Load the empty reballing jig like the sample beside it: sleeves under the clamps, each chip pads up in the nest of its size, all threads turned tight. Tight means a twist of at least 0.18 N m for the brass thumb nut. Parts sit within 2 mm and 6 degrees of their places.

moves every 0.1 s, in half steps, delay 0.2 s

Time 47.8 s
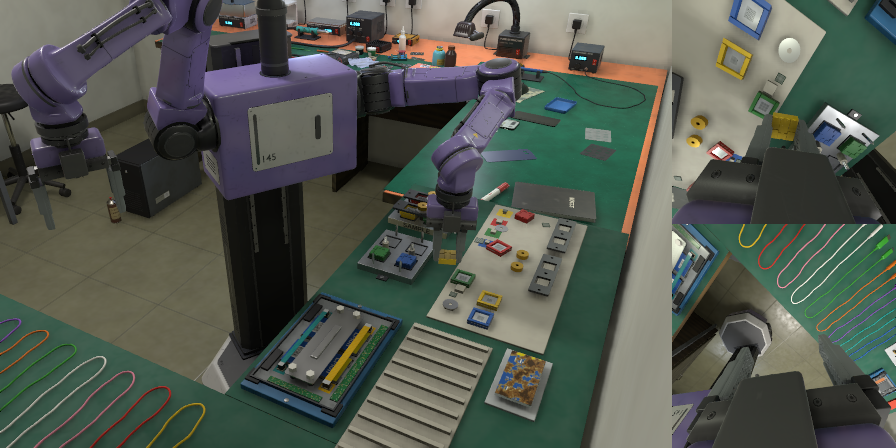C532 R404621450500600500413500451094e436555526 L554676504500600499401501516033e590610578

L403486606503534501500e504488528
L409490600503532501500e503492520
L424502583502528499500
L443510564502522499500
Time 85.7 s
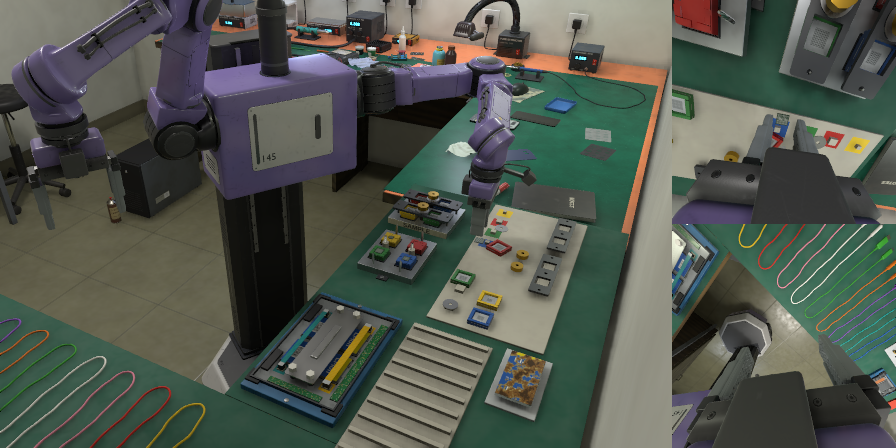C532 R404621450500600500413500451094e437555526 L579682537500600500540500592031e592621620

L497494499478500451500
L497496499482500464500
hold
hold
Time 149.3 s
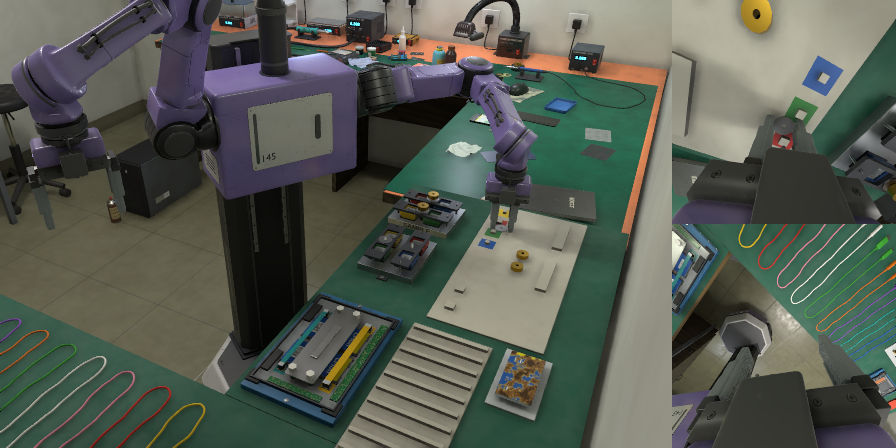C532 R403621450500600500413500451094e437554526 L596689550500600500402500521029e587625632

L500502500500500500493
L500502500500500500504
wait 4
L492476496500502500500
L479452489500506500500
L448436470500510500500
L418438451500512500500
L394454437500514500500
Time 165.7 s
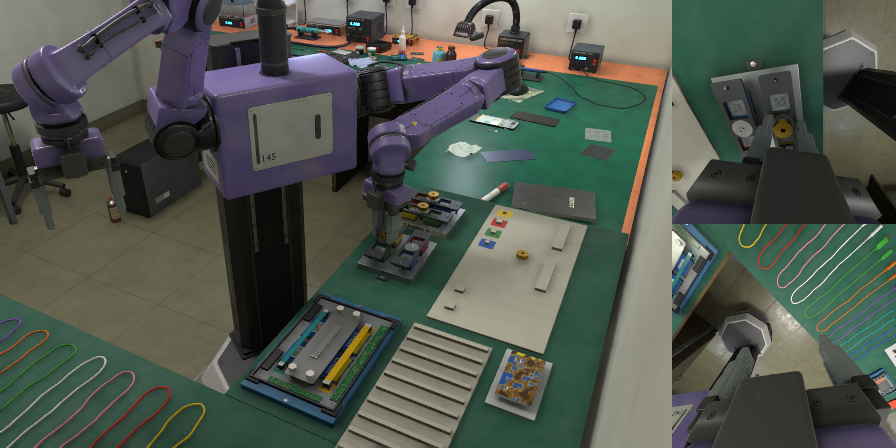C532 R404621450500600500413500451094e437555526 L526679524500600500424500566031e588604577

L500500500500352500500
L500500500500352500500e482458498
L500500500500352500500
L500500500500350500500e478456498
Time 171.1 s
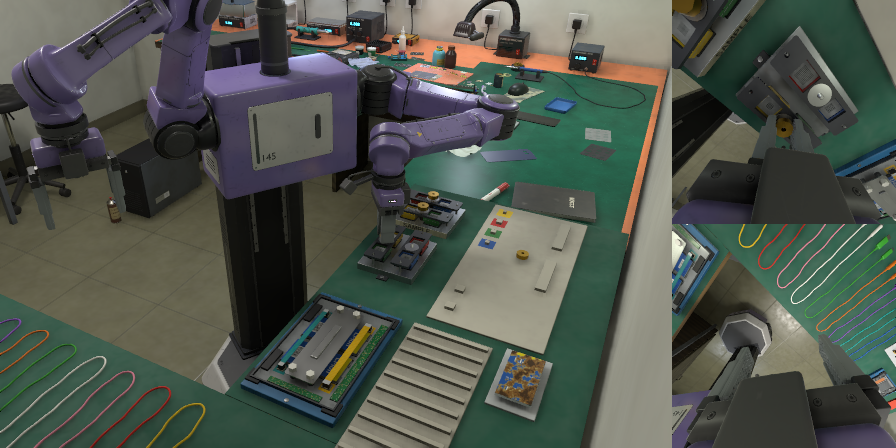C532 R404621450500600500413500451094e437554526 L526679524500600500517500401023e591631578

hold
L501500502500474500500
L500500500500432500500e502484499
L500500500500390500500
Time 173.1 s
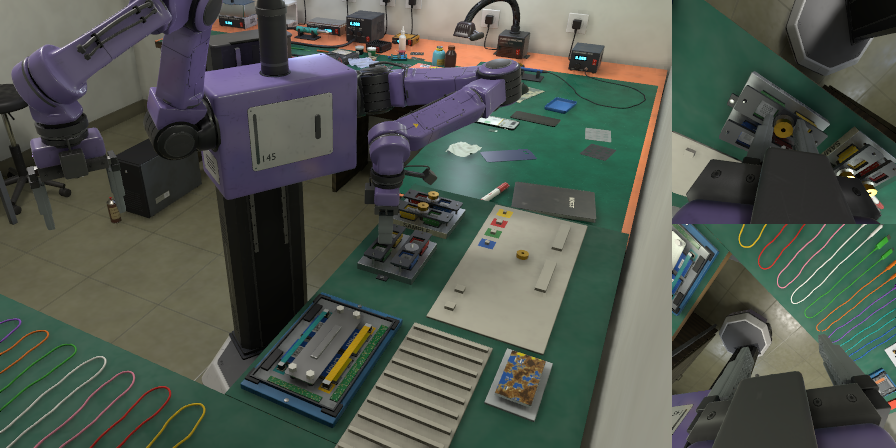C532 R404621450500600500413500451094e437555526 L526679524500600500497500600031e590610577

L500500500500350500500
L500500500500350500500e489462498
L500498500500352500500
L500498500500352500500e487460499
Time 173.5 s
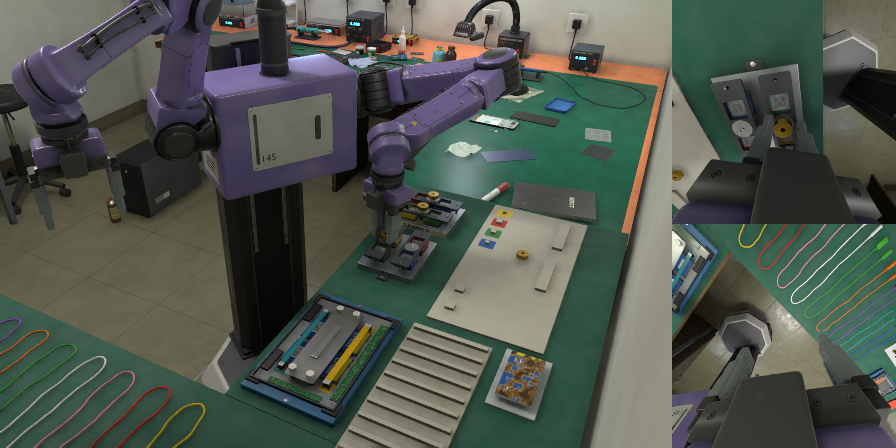C532 R404621450500600500413500451094e436555526 L526679524500600500425500566031e588604577

L500500500500352500500
L500500500500352500500e485460499
L500500500500352500500
L500500500498350501500e479456501
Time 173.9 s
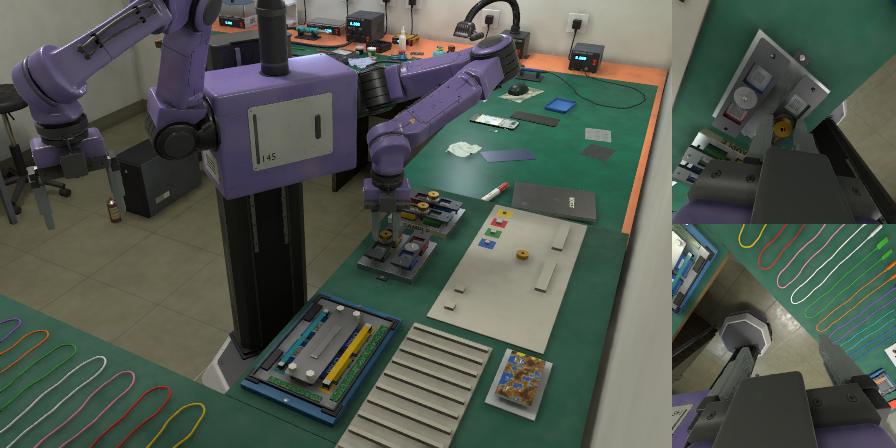C532 R404621450500600500413500451094e436555526 L526679524500600500400500490031e586597576

L500500500498350501500
L500500500500374500500e481462501
L500498500500420500500
hold
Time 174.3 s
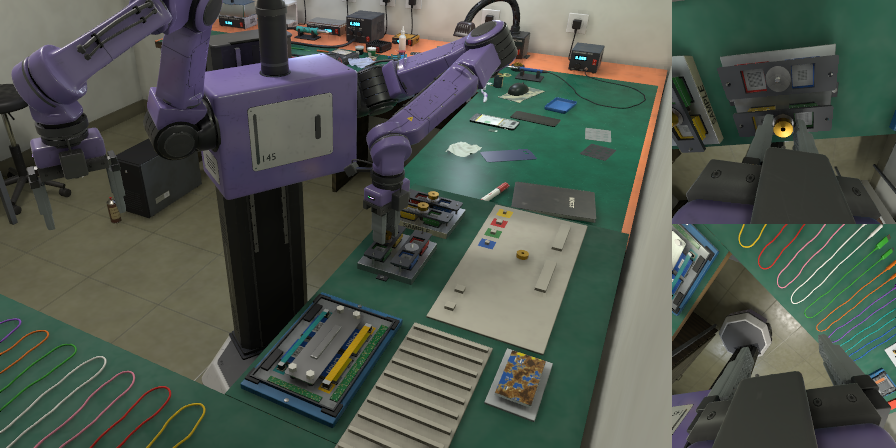C532 R404621450500600500413500451094e437555526 L526679524500600500439500421031e583590576

hold
L501500502500496500500
hold
hold
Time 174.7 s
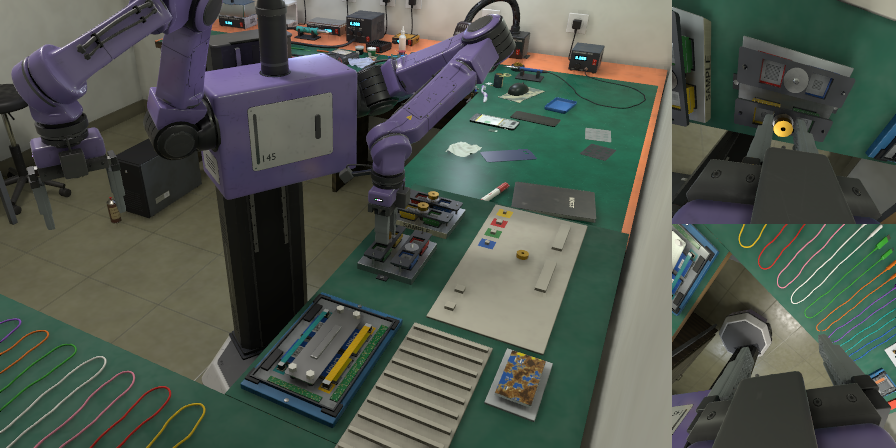C532 R404621450500600500413500451094e437555526 L526679524500600500460500408031e581587576

L500500500500500500485
hold
hold
hold
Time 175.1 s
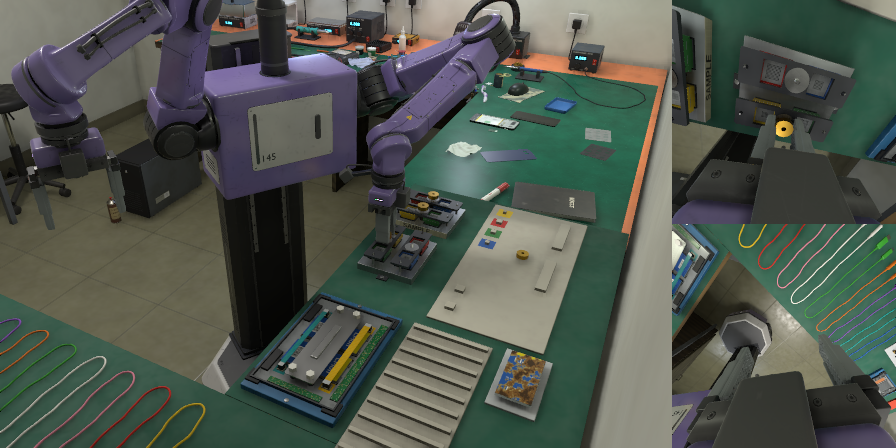C532 R404621450500600500413500451094e437555526 L526679524500600500461500408024e581587576

L500500500500508500500
L500500500500546500500
L500500500500590500500e518532502
L500500500500624500500
L500500500500640500500e527550503
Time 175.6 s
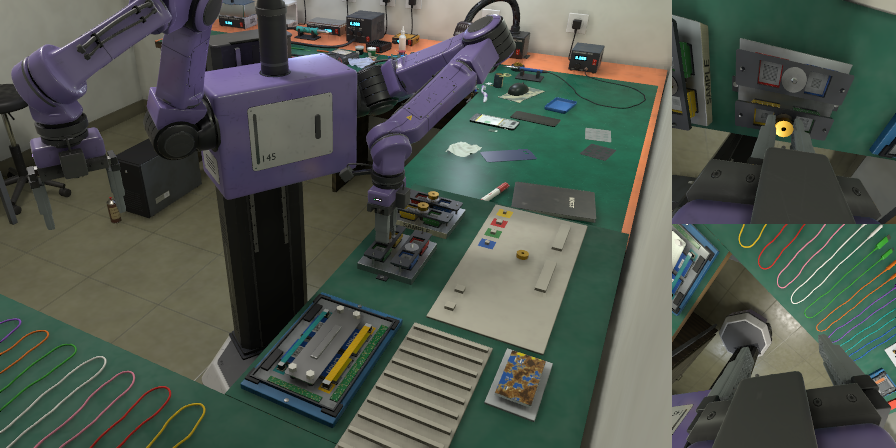C532 R404621450500600500413500451094e436555526 L526679524500600500451500413024e581587576

L500500500500646500490
L499500498500648500500e522550501
L499500498500650500500
L499500498500650500500e518548502
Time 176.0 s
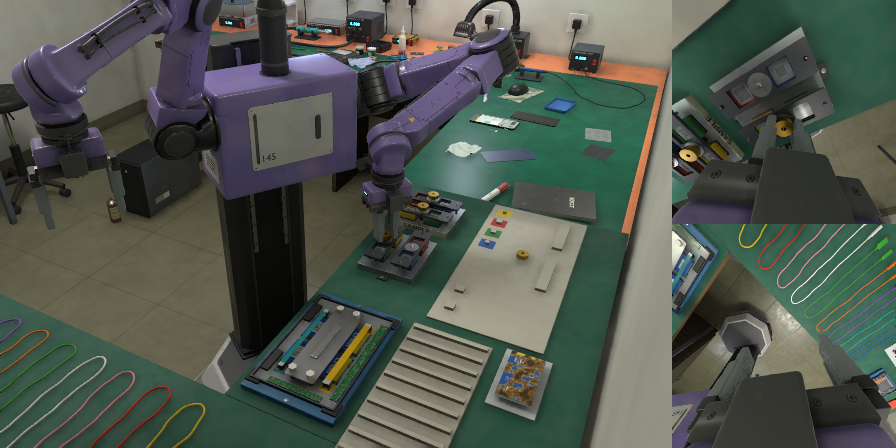C532 R404620450500600500413500451094e436555526 L526679524500600500405500470023e585594577

L497500499500650500500
L497500499500648500500e516544503
L497500499500648500500
L497500499500648500500e511542500
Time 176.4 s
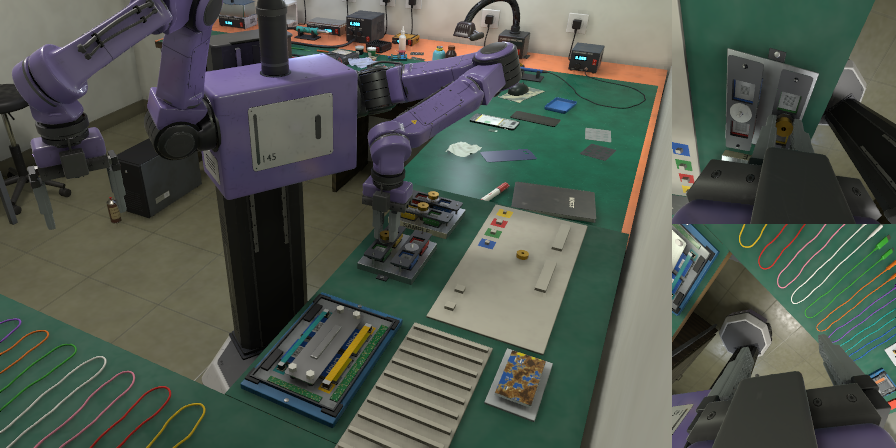C532 R404620450500600500413500451094e436555526 L526679524500600500413500549023e588601577

L497500499500648500500
L497500499500648500500e509540501
L496500500502650499500
L496500500502650499500e508542497
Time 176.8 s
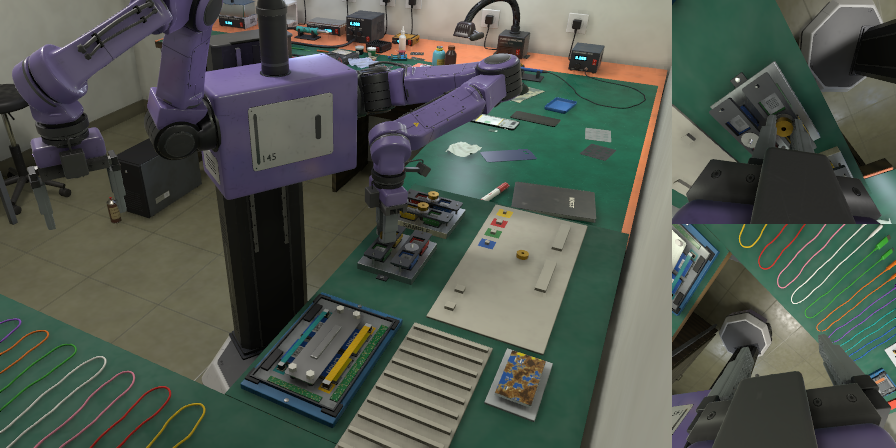C532 R404620450500600500413500451094e436555526 L527679524500600500476500597023e589608577

L496500501500650500500
L496500501500648500500
L496500501500648500500e505538502
L496500501500648500500
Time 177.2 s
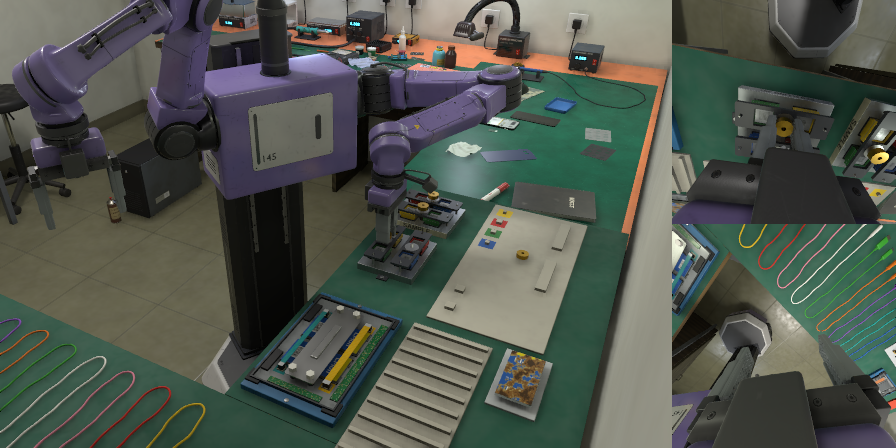C532 R404621450500600500413500451094e436555526 L527679524500600500554500584023e590614577

L496500501502650499500
L498498501502650499500e504536500
L499498503502650499500
L499498503500650500500
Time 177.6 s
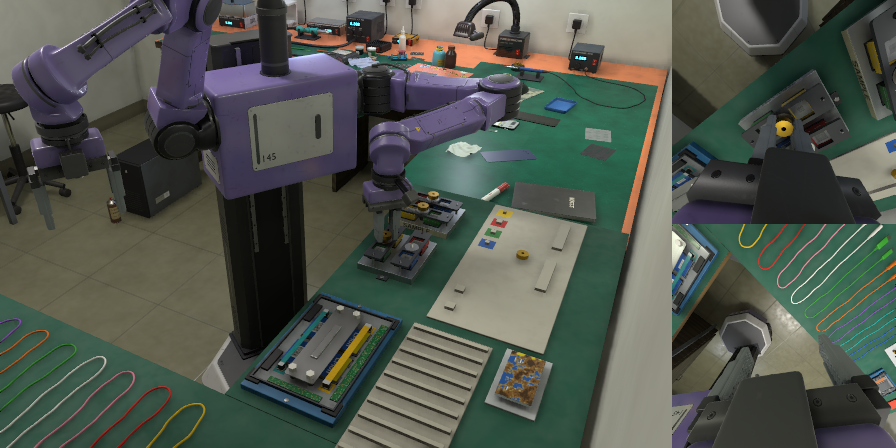C532 R404621450500600500413500451094e436554526 L526679524500600500598500518023e591619577

L499498503500650500500e498540501
L499498503500648500500
L499498503500648500500
L501498502500642500500e496534500
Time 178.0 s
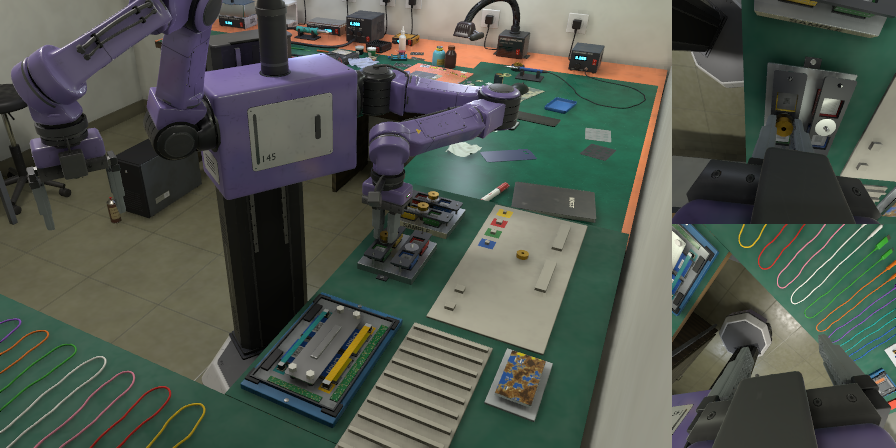C532 R403621450500600500413500451094e436555526 L526679524500600500580500441023e591624577

L501498502500604500500
L500498500500560500500
hold
hold
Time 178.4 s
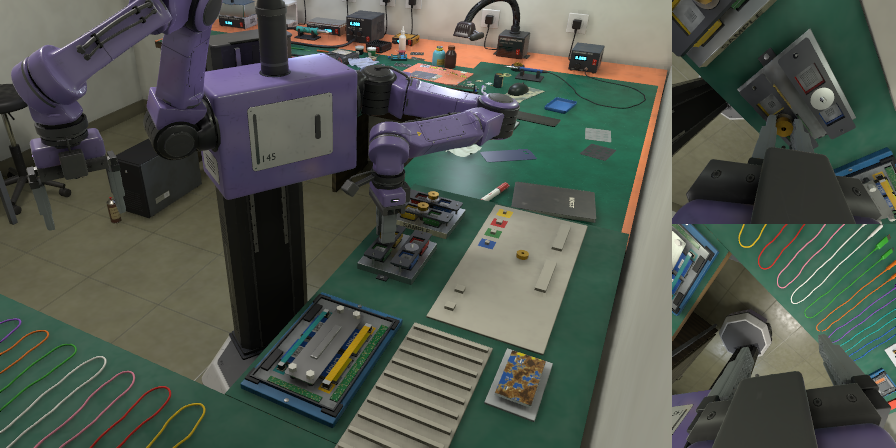C532 R403621450500600500413500451094e436555526 L526679524500600500523500403023e591630578

hold
hold
L500498500500500500510
L500498500500500500508
hold
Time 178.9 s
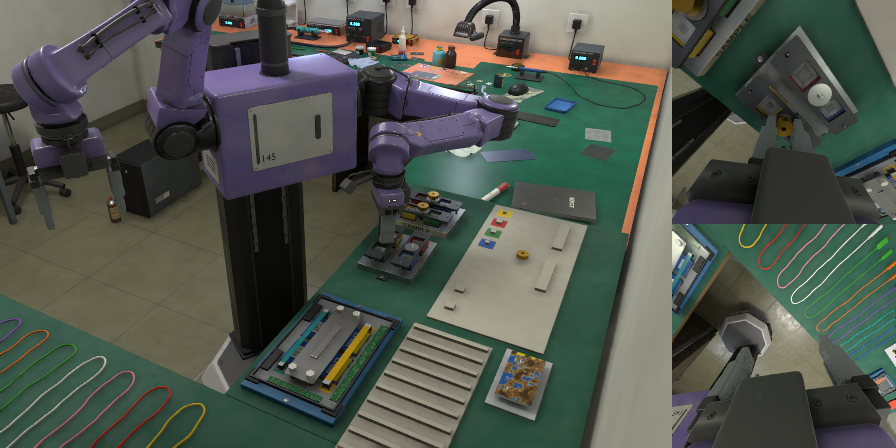C532 R404621450500600500413500451094e436555526 L526679524500600500517500401023e591631578

hold
L501500502500476500500
L501500502500432500500
L500500500500390500500e502476499
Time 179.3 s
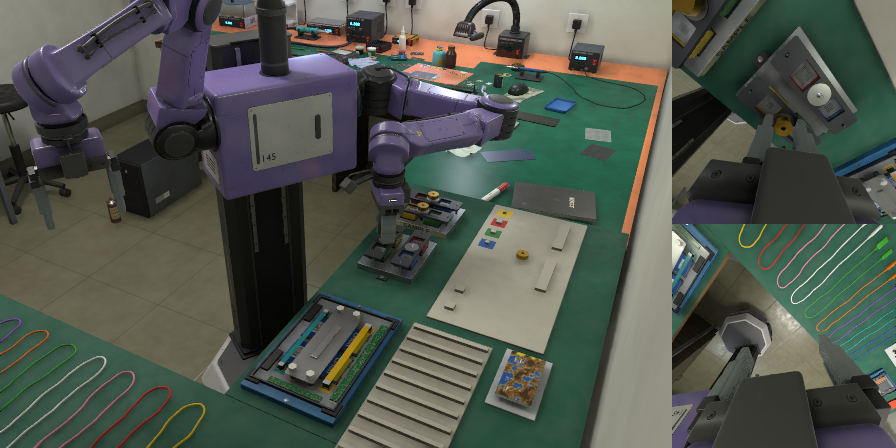C532 R404621450500600500413500451094e437555526 L526679524500600500517500401031e591631578

L500500500500366500500
L500500500500356500500
L500500500500352500500e501462497
L500500500500352500500
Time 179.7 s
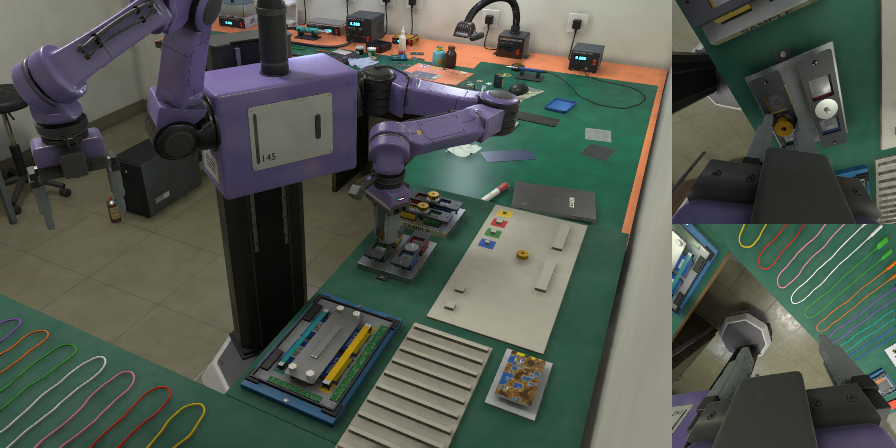C532 R404620450500600500413500451094e437554526 L526679524500600500559500420031e591628578

L500500500500352500500e499468498
L500498500500352500500
L500498500500350500500e500470500
L500500500500350500500
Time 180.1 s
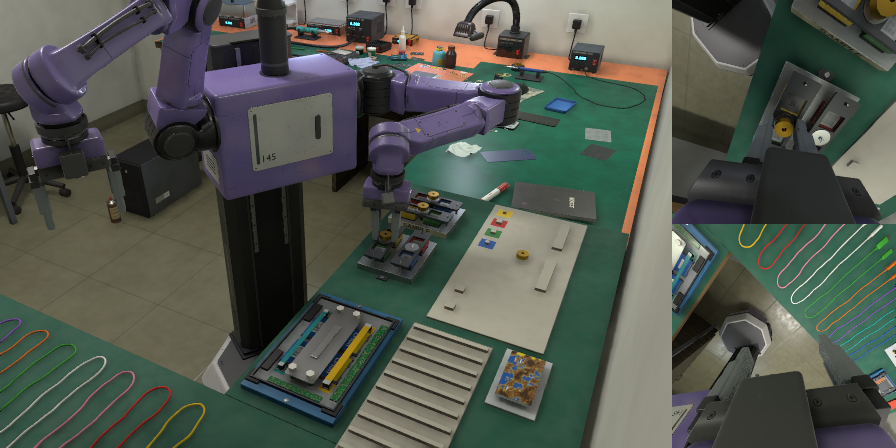C532 R404621450500600500413500451094e436555526 L526679524500600500599500487031e591622577

L500500500500350500500
L500500500500352500500e496464500
L500500500500352500500
L500500500500352500500e496466501
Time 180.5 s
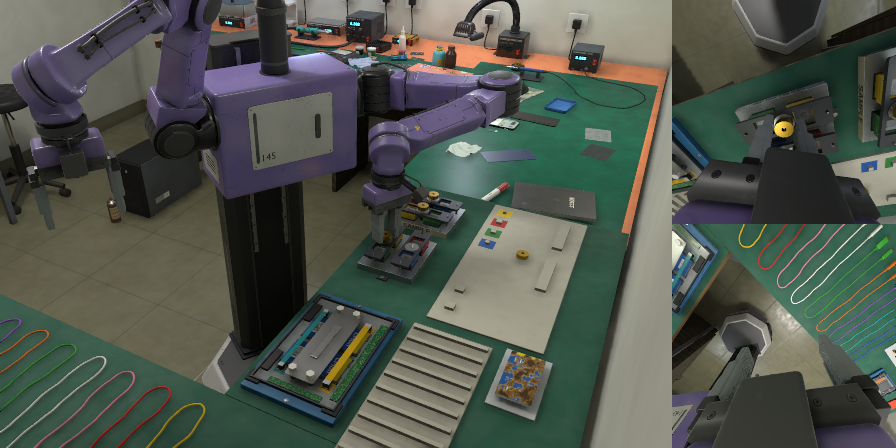C532 R404621450500600500413500451094e437554526 L526679524500600500577500564031e591616577

L500498500500352500500
L501498502500352500500e494466500
L500500500500352500500
L498500501500350500500e494466500
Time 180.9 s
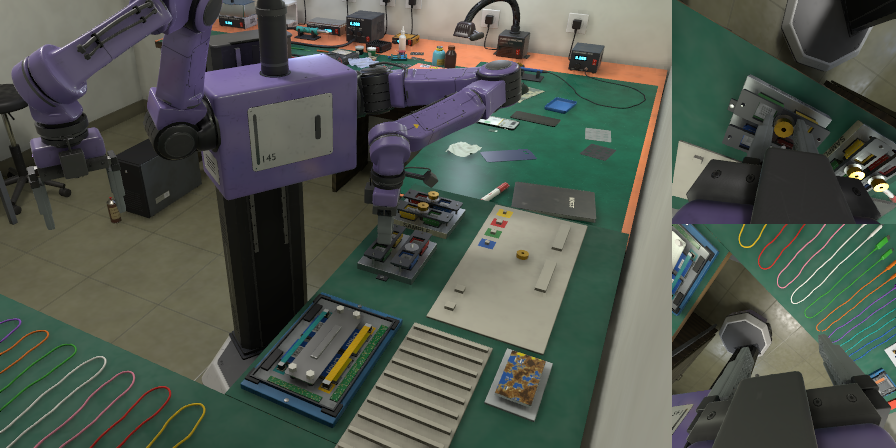C532 R404620450500600500413500451094e436555526 L526679524500600500507500600031e590610577

L500500500500350500500
L500500500500350500500e489462500
L500500500500352500500
L500500500500352500500e487460499
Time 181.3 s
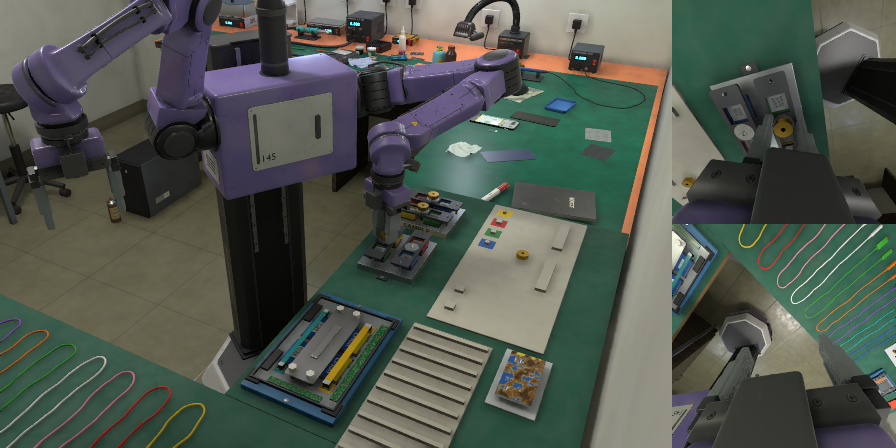C532 R404621450500600500413500451094e437555526 L526679524500600500432500573031e588604577

L500498500500352500500
L500498500500352500500e482458498
L500498500500352500500
L500500500500350500500e480458499
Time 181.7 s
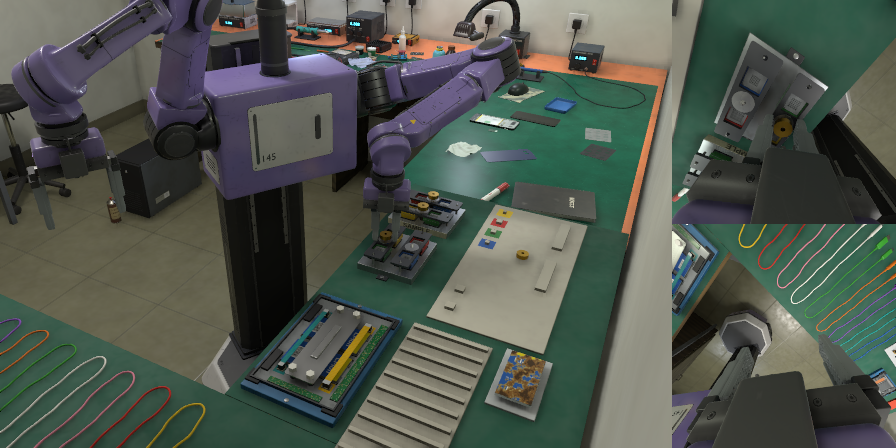C532 R404620450500600500413500451094e436555526 L526679524500600500400500501031e586598577

L500500500500350500500
L500500500500374500500e481464501
L500500500500420500500
hold
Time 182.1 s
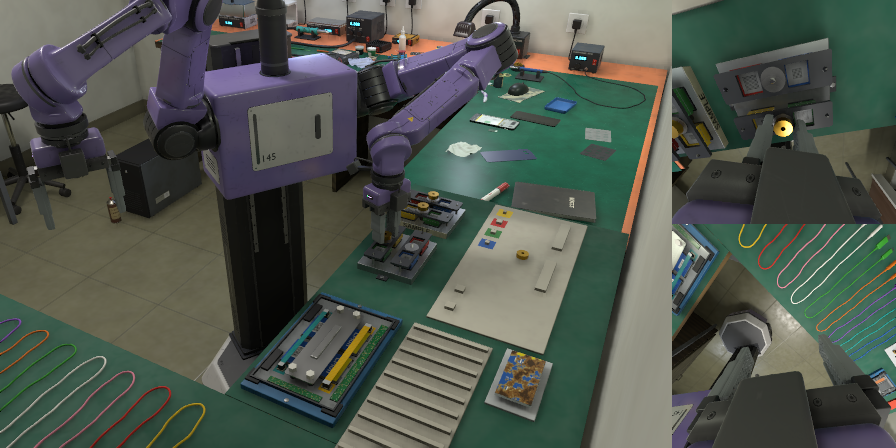C532 R404621450500600500413500451094e437555526 L526679524500600500431500427031e583590576

hold
L500500500500496500500
hold
hold
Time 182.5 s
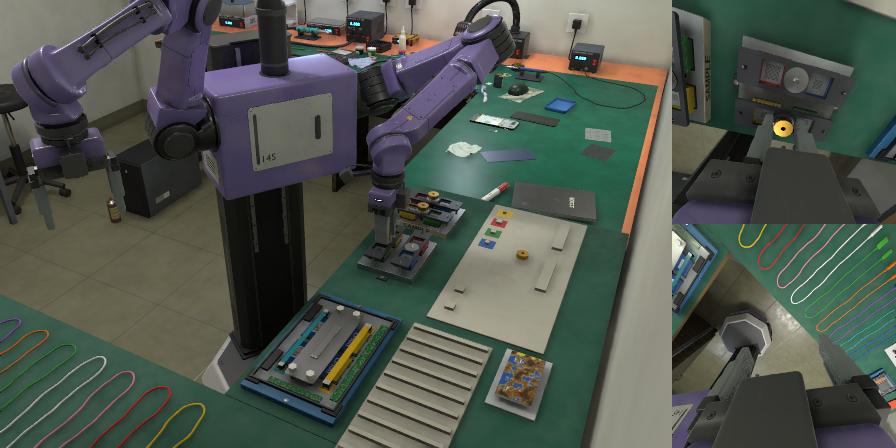C532 R404621450500600500413500451094e436555526 L526679524500600500460500408031e581587576

L500500500500500500485
hold
hold
hold
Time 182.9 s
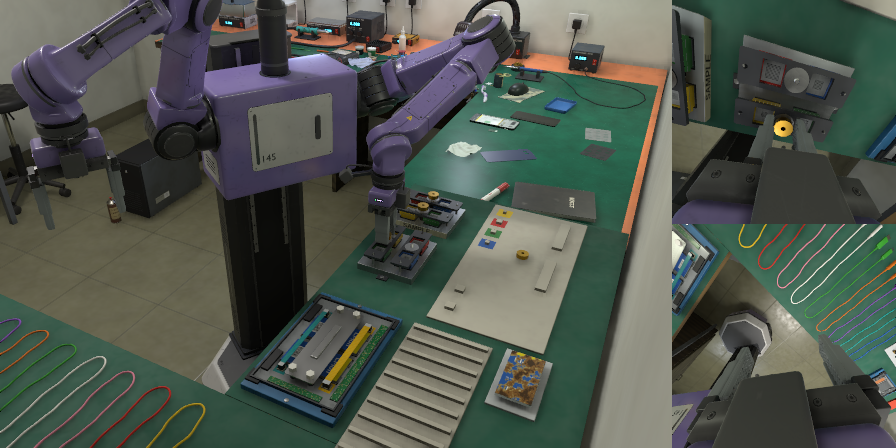C532 R404620450500600500413500451094e436555526 L526679524500600501461501408024e581587576

L500498500500508500500
L500498500500546500500
L500498500500590500500e518530502
L500500500498624501500
L500500500498640501490e525548504
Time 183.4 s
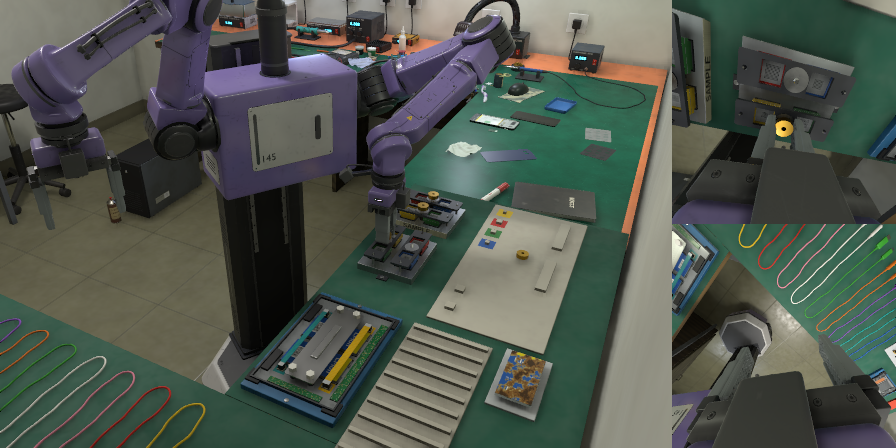C532 R404621450500600500413500451094e436555526 L526679524500600501456501410024e581588576

L500500500500646500500e524548502
L499500498500648500500
L499500498500648500500e520548501
L499498498500650500500
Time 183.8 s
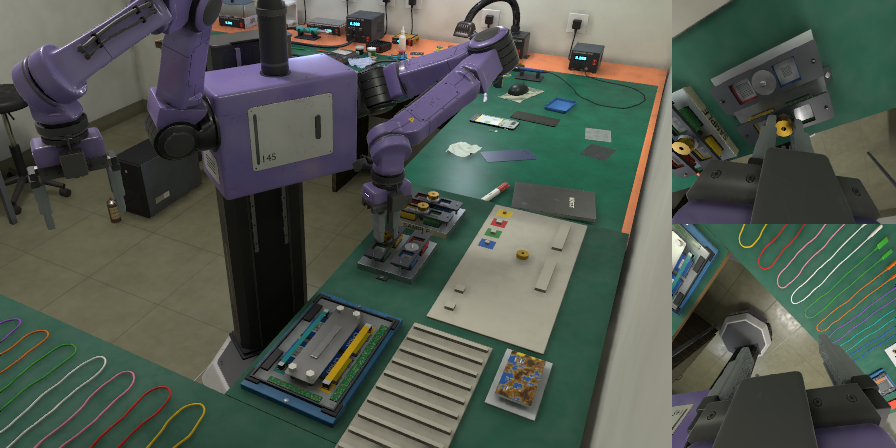C532 R404620450500600500413500451094e436555526 L526679524500600500408500461023e585594577

L497498499500650500500e516546503
L497498499501650502500
L497498499501648502500e514542503
L497498499501648502500
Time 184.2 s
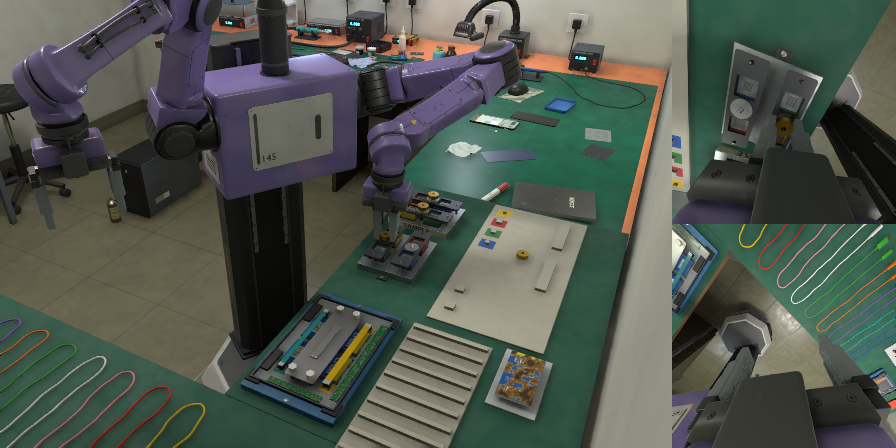C532 R404620450500600500413500451094e436555526 L526679524500600500408500540023e587601577

L497498499500648500500e511540502
L497498499500648500500
L496498500500650500500e506540498
L496498500500650500500
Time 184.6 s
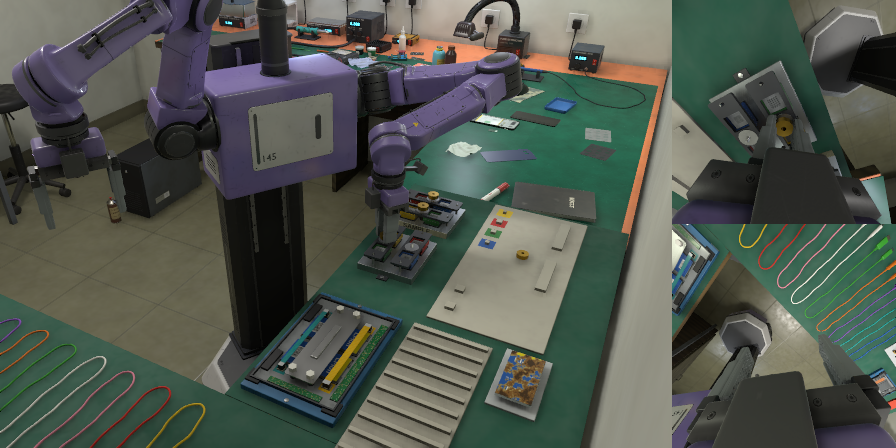C532 R404620450500600500413500451094e436555526 L527679524500600500466500594023e589608577

L496498501500650500500e504540499
L496498501500648500500
L496498501500648500500
L496498501500648500500e502538499
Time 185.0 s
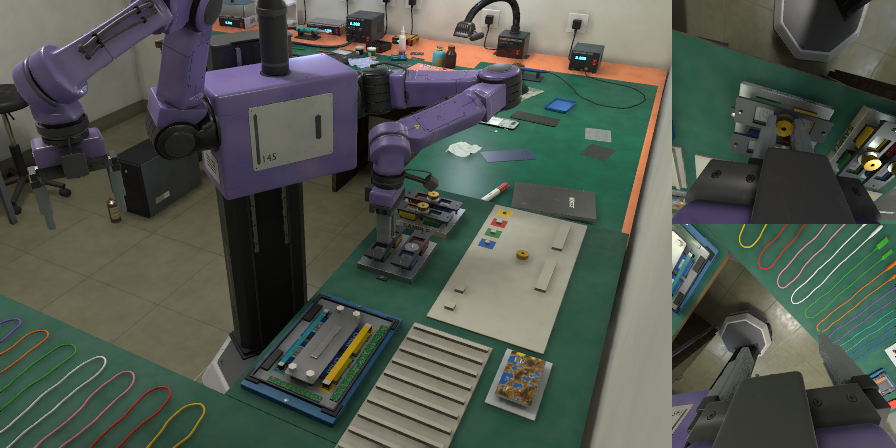C532 R404620450500600500413500451094e436555526 L527679524500600500546500589023e590613577

L496498501500650500500
L498498501502650499500
L499498503502650499500e499534498
L499498503502650499500
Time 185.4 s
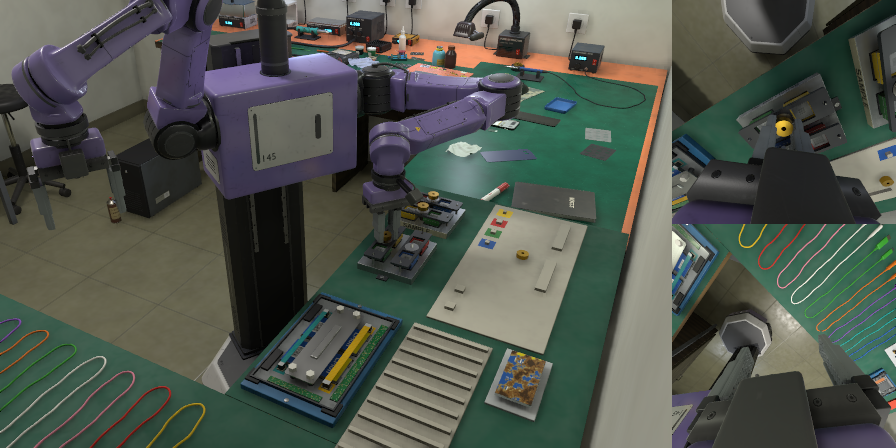C532 R404621450500600500413500451094e437554526 L526679524500600500596500528023e591619577

L499498503500650500500e498542501
L499498503500648500500
L499498503500648500500
L501498502500642500500e496534500
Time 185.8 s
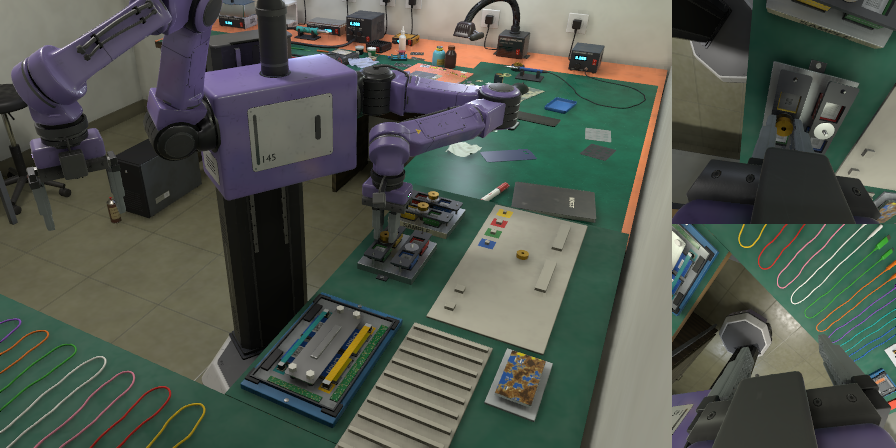C532 R404621449500600500413500451094e436555526 L526679524500600500586500449023e591625577

L501498502500604500500
L500498500500560500500
hold
hold
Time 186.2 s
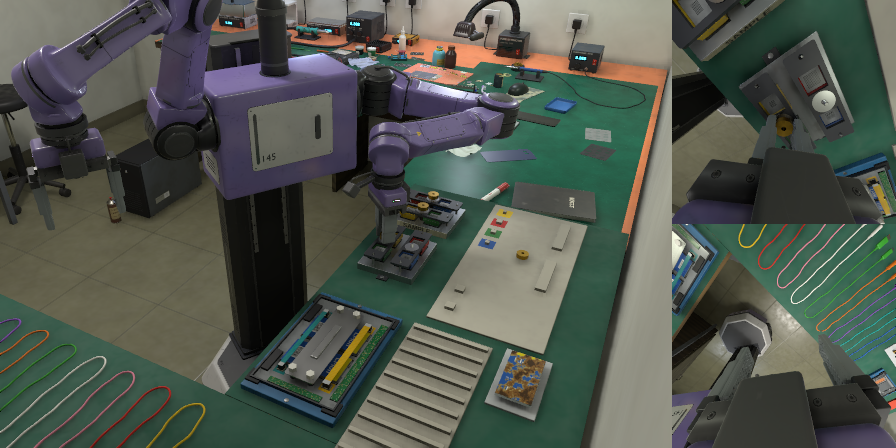C532 R404621450500600500413500451094e436555526 L526679524500600500527500404023e591630578

hold
hold
L500498500500500500510
L500498500500500500508
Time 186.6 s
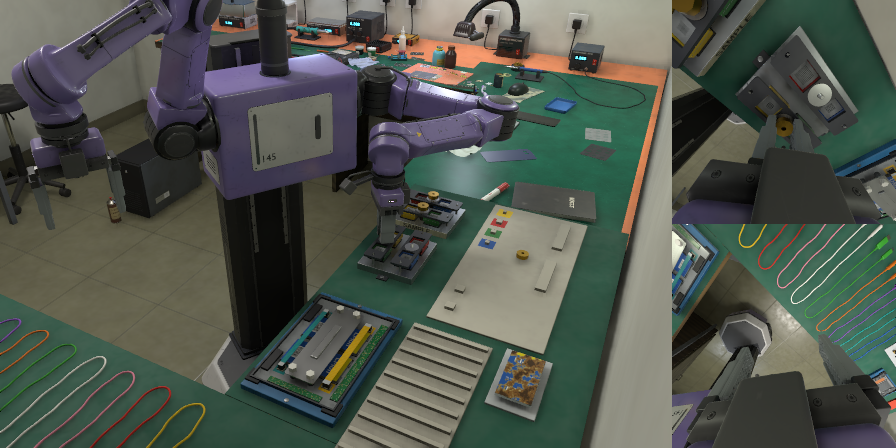C532 R404621450500600500413500451094e436555526 L526679524500600500517500401023e590631577

hold
hold
L501500502500476500500
L501500502500432500500
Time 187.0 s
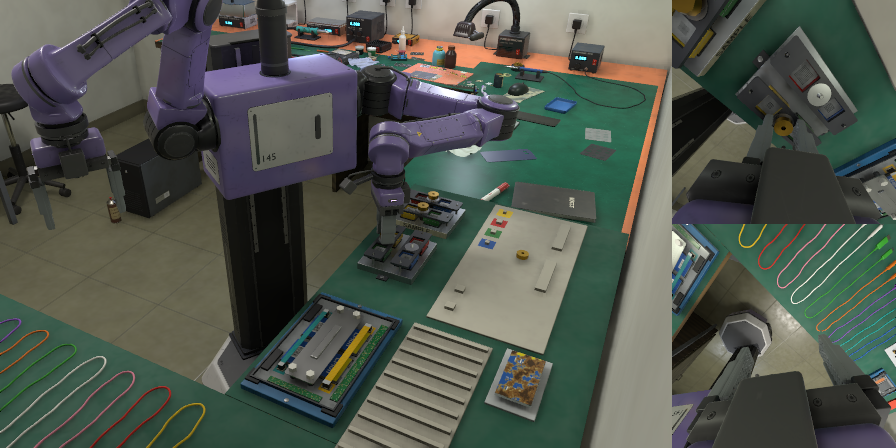C532 R404621450500600500413500451094e436555526 L526679524500600500517500401031e591631577

L500500500500390500500e502474499
L500498500500366500500
L500498500500356500500
L500500500500352500500e502466499
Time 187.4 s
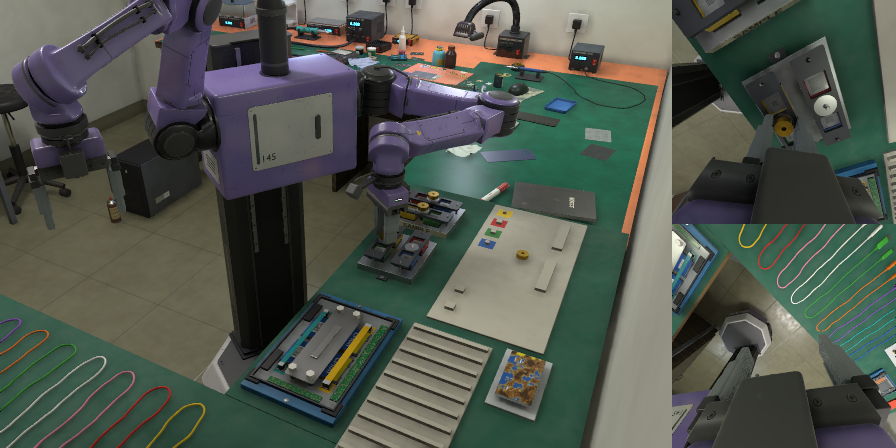C532 R404620450500600500413500451094e436555526 L526679524500600500551500414031e591629578

L500500500500352500500
L500500500500352500500e499472498
L500500500500352500500
L500500500500350500500
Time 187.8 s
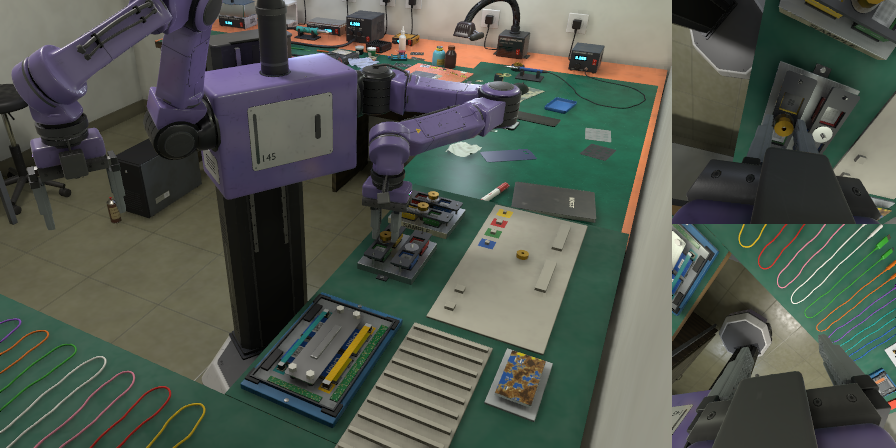C532 R404621450500600500413500451094e437554526 L526679524500600500597500477031e591623577

L500500500500350500500e498462501
L500498500500350500500
L500498500500352500500e496468500
L500498500500352500500
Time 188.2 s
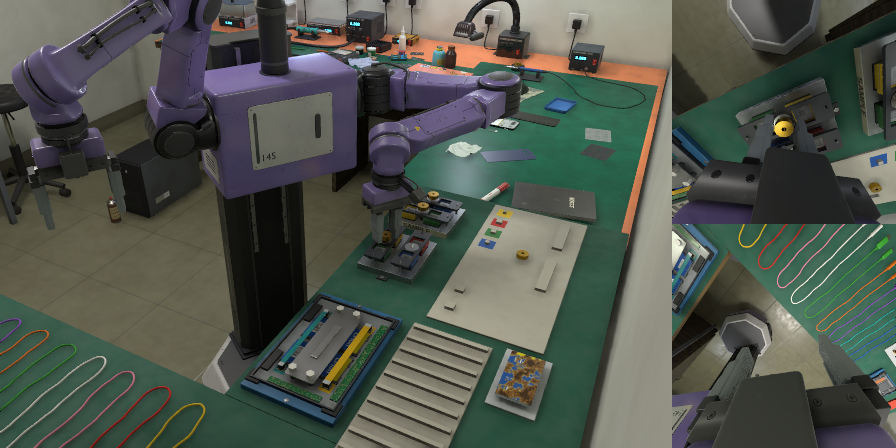C532 R404621450500600500413500451094e437554526 L526679524500600500583500556031e591617577

L500500500500352500500e496468500
L500500500500352500500
L500500500500352500500e493466498
L500500500500352500500
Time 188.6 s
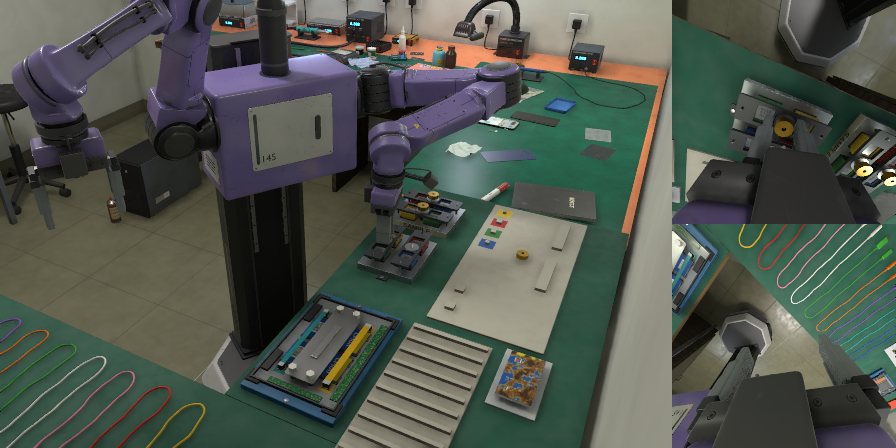C532 R404620450500600500413500451094e436555526 L526679524500600500517500599031e590612577

L499500503500350500500e491466499
L500498500500350500500
L500498500500350500500e489464498
L500498500500352500500
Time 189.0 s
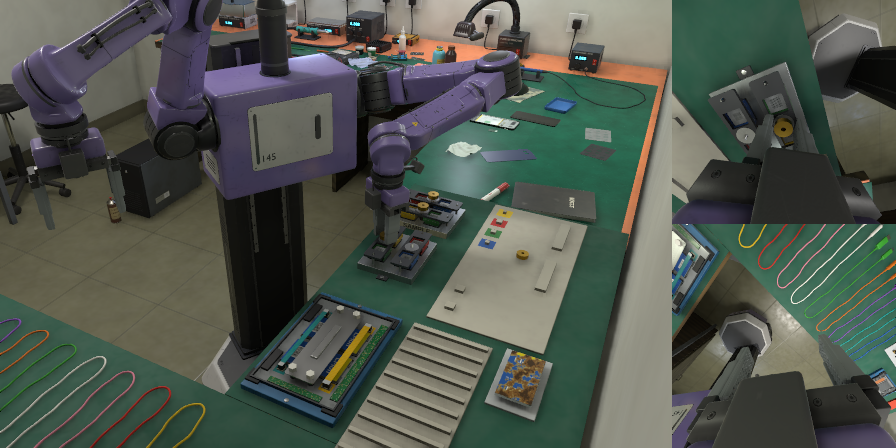C532 R404621450500600500413500451094e436555526 L526679524500600500440500580031e589606577

L500500500500352500500e487460499
L500500500500352500500
L500500500500352500500e485460499
L500500500500352500500
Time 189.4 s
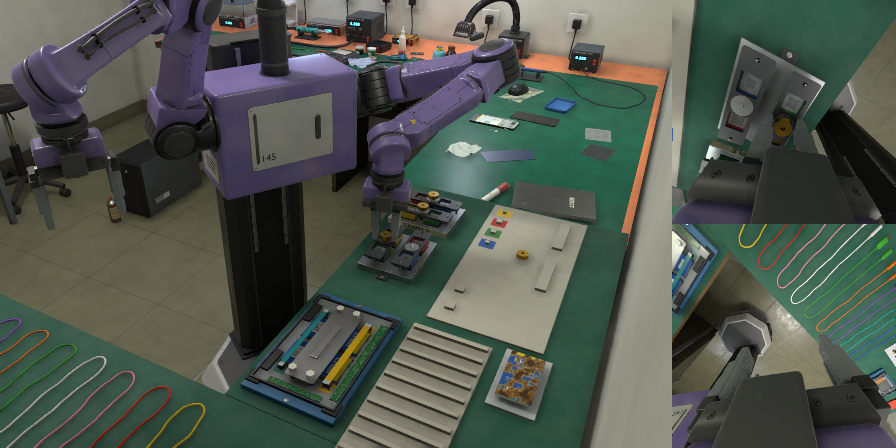C532 R404621450500600500413500451094e436555526 L526679524500600500401500511031e587600577

L500500500500350500500e480456499
L500500500500350500500
L500498500500374500500e478460499
L500498500500418500500
